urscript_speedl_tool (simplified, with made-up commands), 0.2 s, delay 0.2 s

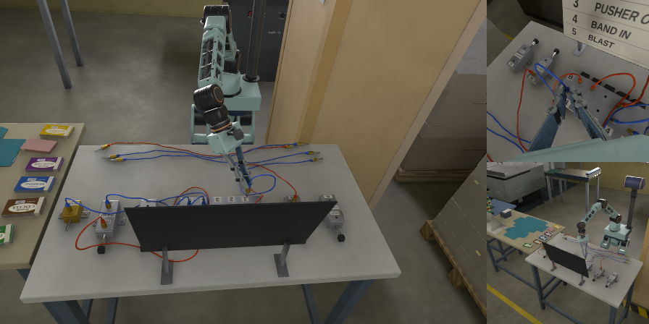R 73 731 702, 45 82 -35, -60 -1 -80, 11. Base. Camera 1809, 6 68 73, 100 -9 0

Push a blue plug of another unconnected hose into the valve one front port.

speedl(in_tool([-0.007, 0.000, 0.010, 0.00, 0.00, 0.00]), a=5)
rq_move(255)
set_base([0.000, 0.000, 0.00])
